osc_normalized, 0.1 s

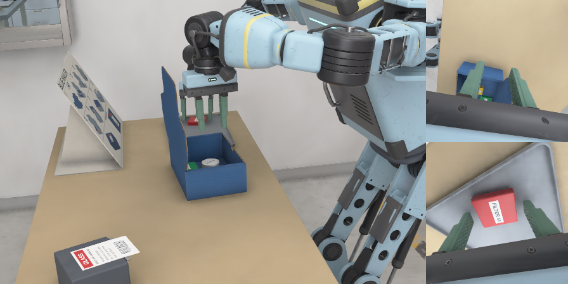R 406 -440 825, 9 22 -97, -92 39 0, 78. L 514 231 1038, -1 0 -100, 100 0 -1, 39. Base. Camera 809 1463 1487, -22 -91 -36, -97 25 -5

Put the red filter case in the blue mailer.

[-0.002, 0.000, -0.005, 0.000, 0.000, 0.000, -0.42, 0.000, 0.000, 0.000, 0.000, 0.000, 0.000, 0.29, 0.000, 0.000, 0.000]
